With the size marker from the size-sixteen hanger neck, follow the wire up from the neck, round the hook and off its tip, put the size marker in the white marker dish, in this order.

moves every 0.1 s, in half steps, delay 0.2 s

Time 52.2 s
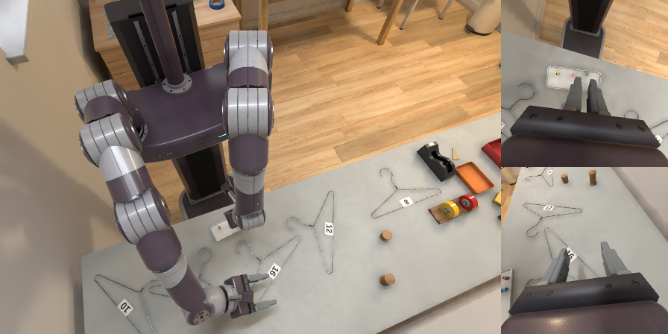C560 R515711272580557521526500403060e449624297 L490709331483592536591500542015e500591335

hold
hold
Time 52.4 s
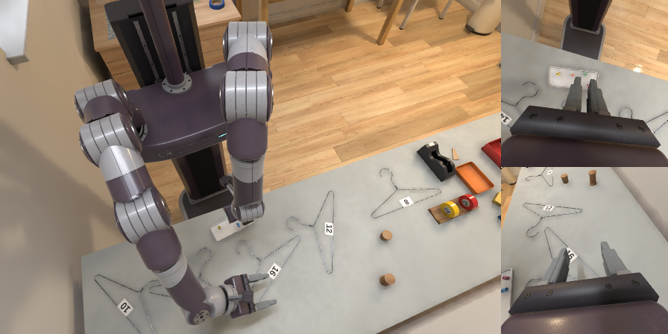C560 R515711272580557521526500403060e449624297 L490705332484593534591500542015e500586337

hold
hold
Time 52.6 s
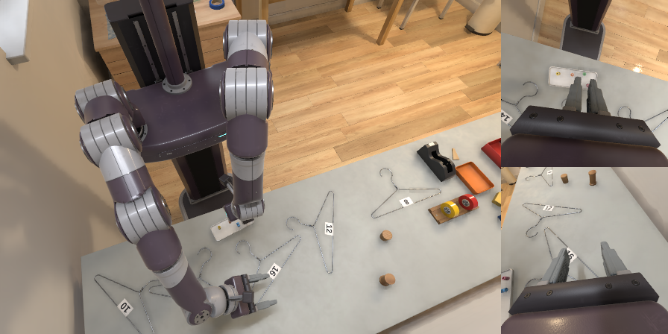C560 R515712272580557521526500403060e449624297 L490704332484593534591500542015e500586338

hold
L500498503
L498498504
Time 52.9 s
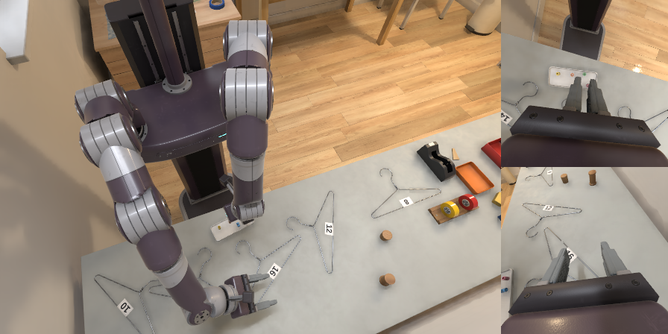C560 R515711272580557521526500403060e449624297 L490704332484593534591500542015e500586338

hold
hold
hold
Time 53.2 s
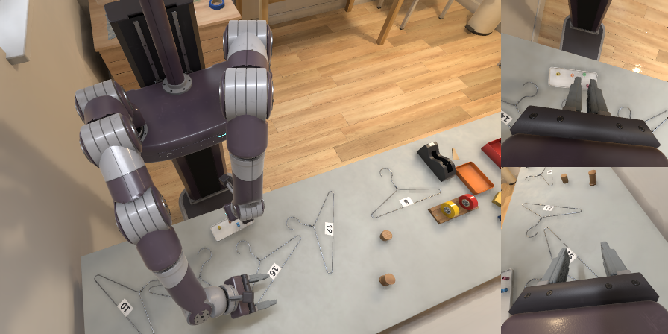C560 R515711272580557521526500403060e449624297 L490704333484593534591500542015e500586338

hold
hold
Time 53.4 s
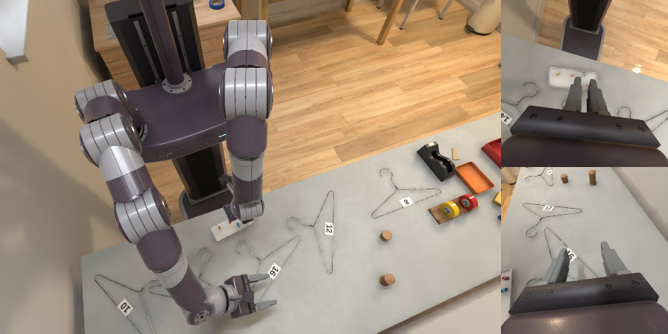C560 R515711272580557521526500403060e449624297 L490704333484593534591500542015e500586338

hold
hold
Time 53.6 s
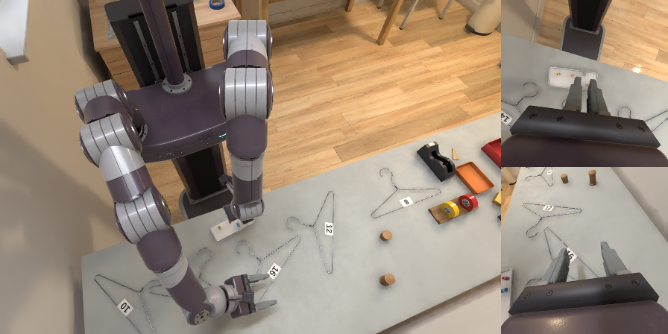C560 R515711272580557521526500403060e449624297 L490704333484593534591500542015e500586338

hold
hold
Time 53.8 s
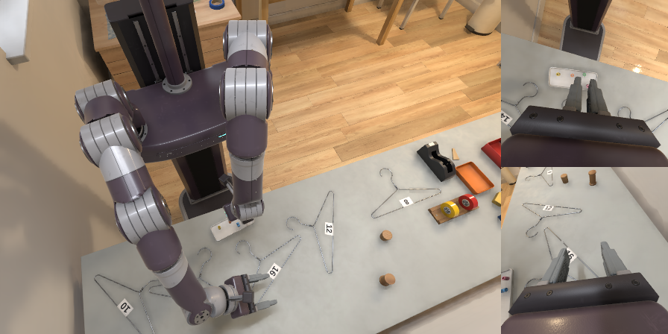C560 R515711272580557521526500403060e449624297 L490704333484593534591500542015e500586338

hold
hold
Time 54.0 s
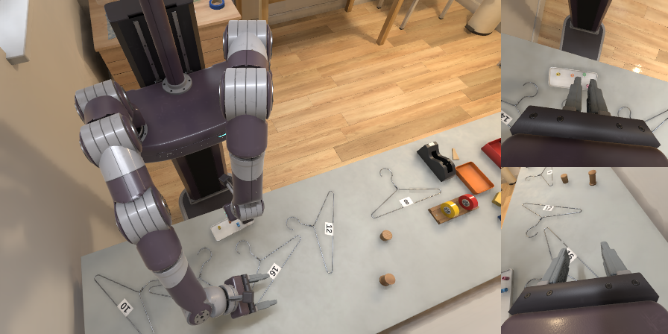C560 R515711272580557521526500403060e449624297 L490704333484593534591500542015e500586338

done
